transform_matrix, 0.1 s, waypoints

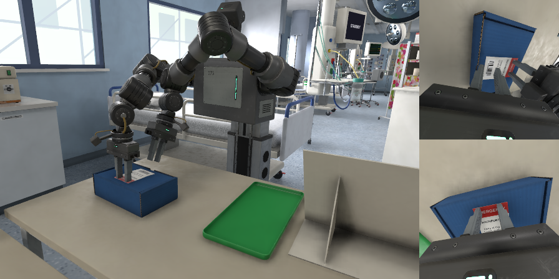R 644 3 93, 4 0 -100, 7 -100 0, 35. L 526 15 130, 41 2 -91, 91 3 42, 23. Base. Camera 1109 770 459, -73 -63 -27, -65 76 2
right matrix: 0.997 0.073 0.036 0.644 0.073 -0.997 0.002 0.003 0.036 0.000 -0.999 0.093; gripper: 0.035
left matrix: -0.035 0.909 0.415 0.526 0.999 0.028 0.022 0.015 0.009 0.415 -0.910 0.130; gripper: 0.023
base: 0.000 0.000 0.000

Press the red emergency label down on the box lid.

right matrix: 0.997 0.074 0.034 0.644 0.073 -0.997 0.004 0.002 0.035 -0.002 -0.999 0.088
left matrix: 0.032 0.931 0.364 0.523 0.999 -0.038 0.010 0.040 0.023 0.363 -0.932 0.143; gripper: 0.032
